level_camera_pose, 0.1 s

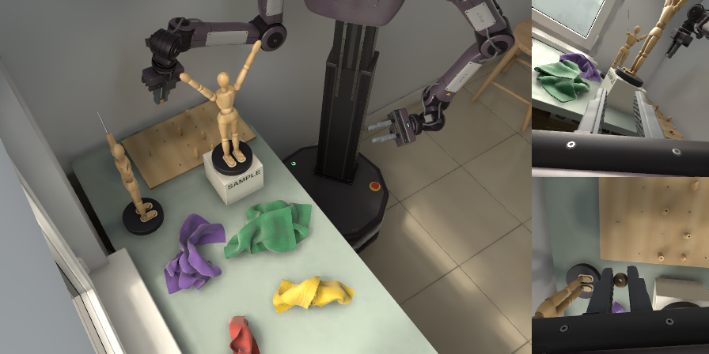R -328 1160 1112, -24 97 -1, 77 19 61, 15. L 319 1296 1082, -93 -12 -34, -26 -43 87, 30. Base. Camera 2207, -1 82 58, 100 2 0
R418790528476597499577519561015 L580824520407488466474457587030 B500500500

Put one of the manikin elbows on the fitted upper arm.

R409781523473596492567524570008
